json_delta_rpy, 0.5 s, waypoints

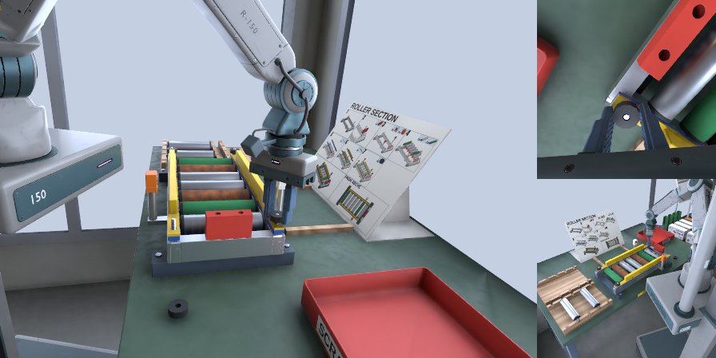R 580 12 97, 0 1 -100, -89 46 0, 29. Base. Camera 601 -544 367, -7 94 -34, 99 11 9

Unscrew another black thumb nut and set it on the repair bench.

{"arm": {"position": {"x": -0.8, "y": 1.2, "z": 1.1}, "rotation": {"roll": -0.6, "pitch": -0.6, "yaw": 68.3}, "grip": 0.19}}
